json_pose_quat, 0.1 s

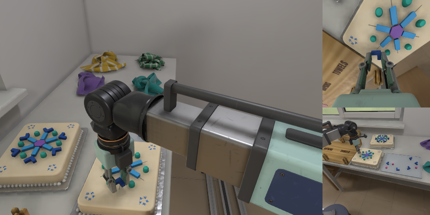R 558 279 92, 0 0 -100, 17 -99 0, 25. Base. Camera 208 379 538, 72 -44 -54, -51 -86 3
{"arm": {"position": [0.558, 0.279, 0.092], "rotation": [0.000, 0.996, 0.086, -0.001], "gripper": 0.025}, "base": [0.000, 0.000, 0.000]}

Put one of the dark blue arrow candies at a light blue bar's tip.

{"arm": {"position": [0.557, 0.280, 0.090], "rotation": [0.000, 0.996, 0.090, 0.000], "gripper": 0.022}}
